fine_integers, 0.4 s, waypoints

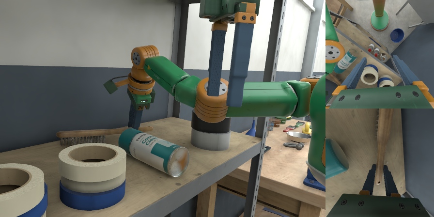R 449 -420 39, 9 -43 -90, 31 -84 44, 21. L 328 -33 204, 0 0 -100, 0 100 0, 80. Camera 453 325 245, -11 -98 -19, -99 10 7
44894,-41961,3915,26470,4479,207,2134,32850,-3303,20393,5,-31403,-26,8000

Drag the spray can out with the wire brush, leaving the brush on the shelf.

44858,-41949,3919,26507,4521,111,6131,32861,-3295,20410,11,-31409,-11,8000
